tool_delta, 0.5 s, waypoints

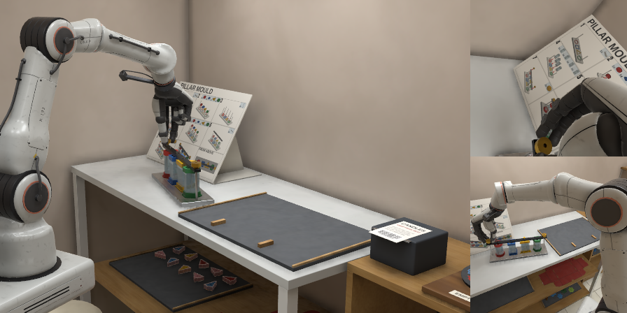R -213 421 1968, -1 100 -1, 19 1 98, 19, tips 20 45 176, 34 86 178, 9 86 177, -14 61 80, -31 59 73. Base. Camera 1350, 0 24 97, 100 0 0

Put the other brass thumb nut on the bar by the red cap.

R502500500499500558485t503507498i498494498m500496498r500500500l501500500 B500500500
